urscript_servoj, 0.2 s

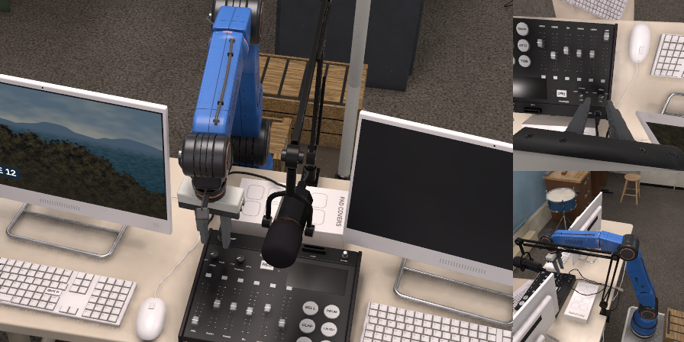R joints -4 16 80 2 92 9, 918 -14 128, -15 2 -99, -9 -100 -1, 38. Camera 2174 278 1470, -74 -12 -66, -18 98 2
servoj([-0.0740, 0.2741, 1.4043, 0.0325, 1.6057, 0.1636])
rq_move(180)

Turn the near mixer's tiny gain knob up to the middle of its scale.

servoj([-0.0772, 0.2736, 1.4378, 0.0167, 1.5801, 0.1716])
